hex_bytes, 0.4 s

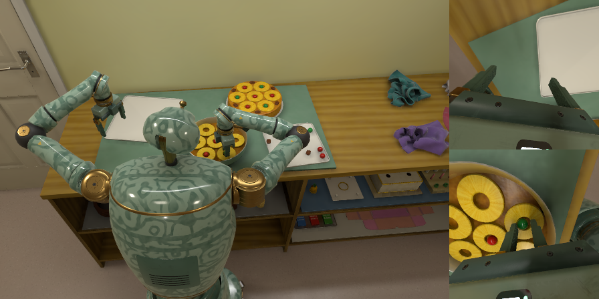R -12 1033 915, 1 100 -1, 28 -1 -96, 27. L -477 910 960, -1 100 0, 48 0 88, 110. Base. Camera 1078, -1 75 67, 100 2 0

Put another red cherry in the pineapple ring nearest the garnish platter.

90285B6117F08196CCB59800800800800800800000800800800
